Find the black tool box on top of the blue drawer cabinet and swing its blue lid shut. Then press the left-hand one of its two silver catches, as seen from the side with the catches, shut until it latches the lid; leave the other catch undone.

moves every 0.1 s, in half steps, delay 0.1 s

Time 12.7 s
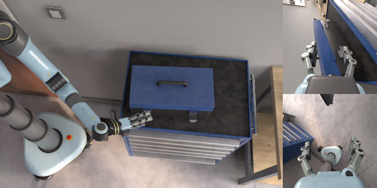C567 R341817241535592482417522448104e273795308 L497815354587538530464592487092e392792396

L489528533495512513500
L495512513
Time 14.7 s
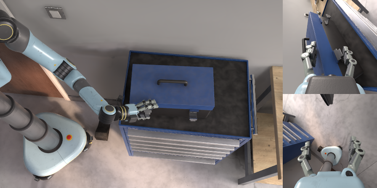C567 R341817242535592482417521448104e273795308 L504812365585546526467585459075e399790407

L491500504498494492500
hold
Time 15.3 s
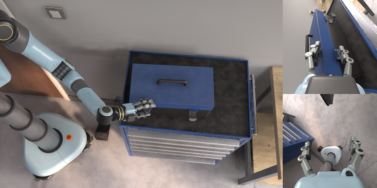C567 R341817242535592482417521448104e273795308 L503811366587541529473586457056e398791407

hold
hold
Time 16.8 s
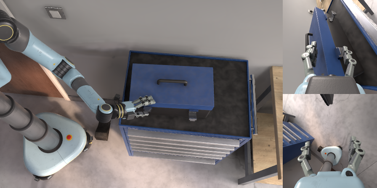C567 R341817242535592482417521448104e273795308 L502811368586542529472586457075e398791409

L499504504
hold
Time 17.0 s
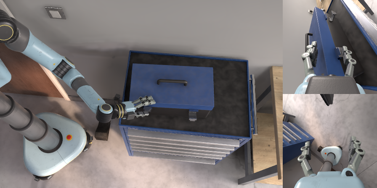C567 R341817242535592482417521448104e273795308 L502812368586543529472586457067e397791410

hold
hold
L498498502500500500479
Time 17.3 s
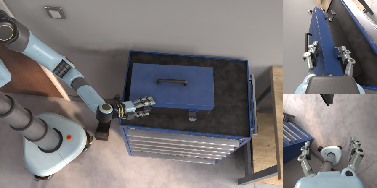C567 R341817242535592482417521448104e273795308 L502812368586542528472586457067e397791410

hold
L500496502
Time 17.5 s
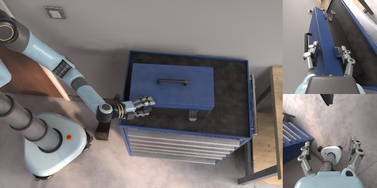C567 R341817242535592482417521448104e273795308 L502812368586543529472586457064e397791410

hold
hold
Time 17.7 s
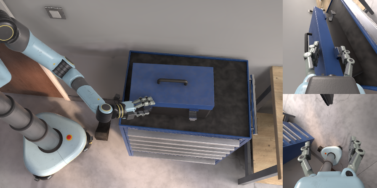C567 R341817242535592482417521448104e273795308 L502812368586542529472586458063e397791410

hold
hold
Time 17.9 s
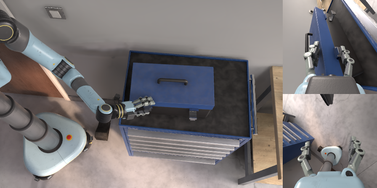C567 R341817242535592482417521448104e273795308 L502812368586541529473587459062e397792410

hold
L500498500495500503528
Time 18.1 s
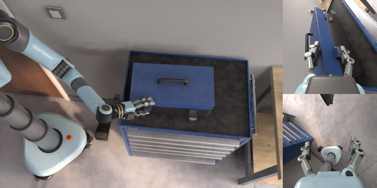C567 R341817242535592482417521448104e273795308 L502812368586541529473587459061e397792409

hold
hold
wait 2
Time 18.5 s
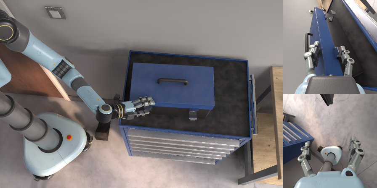C567 R341817242535592482417521448104e273795308 L502812368586541529473587458062e397792409

hold
hold
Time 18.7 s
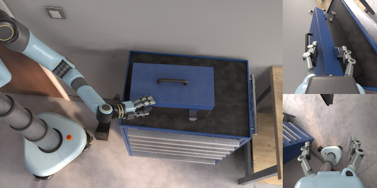C567 R341817242535592482417521448104e273795308 L502811368586542529472586457088e397791410

hold
hold
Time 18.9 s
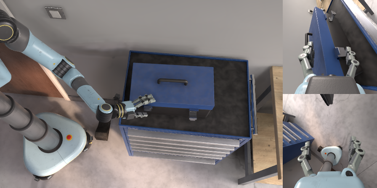C567 R341817242535592482417521448104e273795308 L502811368586543528472586457090e398791410

hold
L486492503500500500511
L460476506498500502500
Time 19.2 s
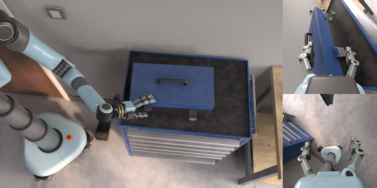C567 R341817242535592482417521448104e273795308 L500810369586543528472586457093e397792410

L444458504498500502514
L442446496498500502500
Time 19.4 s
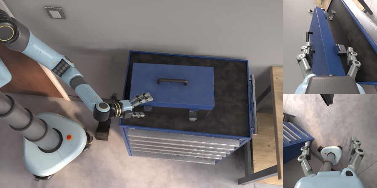C567 R341817242535592482417521448104e273795308 L496807369585544528471585456104e395793413

L443440481498502500500
L436438469
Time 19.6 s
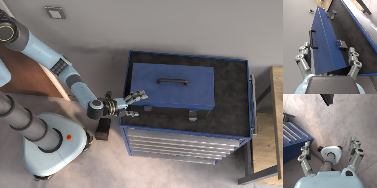C567 R341817242535592482417521448104e273795308 L490801367586544527470585456104e392794413

L427440462498500500500
L418446460500498502500
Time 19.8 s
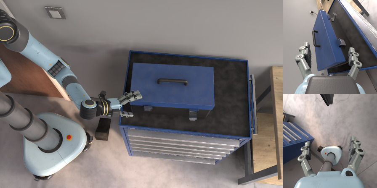C567 R341817242535592482417521448104e273795308 L483796363586544526470584455104e388795409

L432460469
L462480484
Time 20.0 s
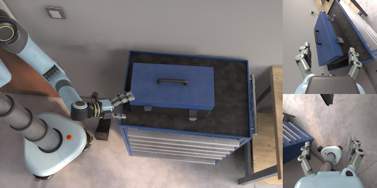C567 R341817242535592482417521448104e273795308 L475791360585545526469584455104e381797403

hold
hold
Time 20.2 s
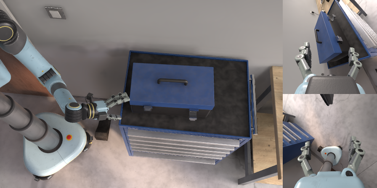C567 R341817241535592482417521448104e273795308 L474790359585545527470584456104e380797402

hold
hold
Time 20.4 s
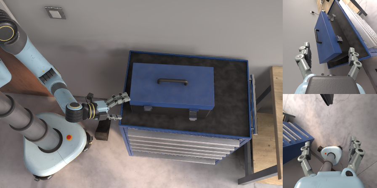C567 R341817242535592482417521448104e273795308 L474791359585545527470584456104e380797402

hold
L498498498
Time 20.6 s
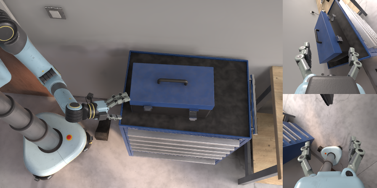C567 R341817242535592482417521448104e273795308 L474790359585545527470584456104e380797401

L499500496
hold
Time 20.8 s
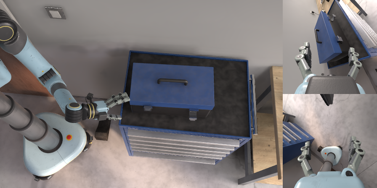C567 R341817242535592482417521448104e273795308 L474790359585545527470584456104e380797401

hold
hold
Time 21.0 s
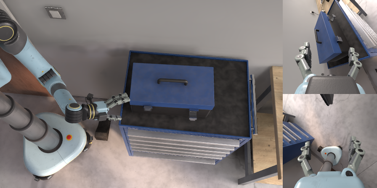C567 R341817242535592482417521448104e273795308 L474791359585545527470584456104e380797401

hold
hold
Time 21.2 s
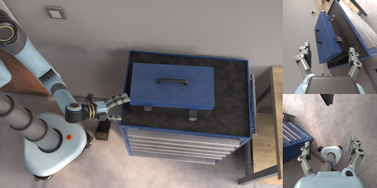C567 R341817242535592482417521448104e273795308 L474791359585545527470584456104e380797401

hold
hold
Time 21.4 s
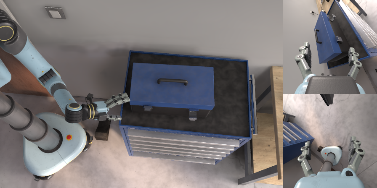C567 R341817242535592482417521448104e273795308 L474791359585545527470584456104e380797401

hold
hold
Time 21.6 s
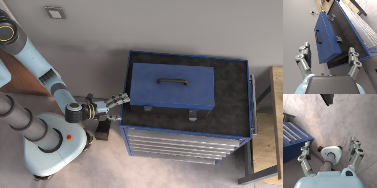C567 R341817242535592482417521448104e273795308 L474791359585545527470584456104e380797401

hold
hold
